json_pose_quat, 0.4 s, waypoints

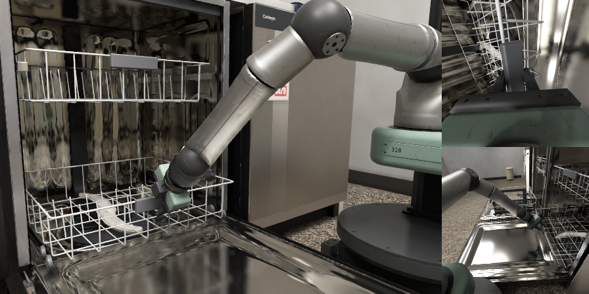R 513 -457 137, -1 -76 -65, 0 65 -76, 36. Camera 938 314 424, -63 -76 -15, -77 64 1
{"arm": {"position": [0.513, -0.457, 0.137], "rotation": [0.003, -0.002, -0.909, 0.417], "gripper": 0.036}}

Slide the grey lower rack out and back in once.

{"arm": {"position": [0.514, -0.543, 0.136], "rotation": [0.003, -0.002, -0.907, 0.420], "gripper": 0.026}}
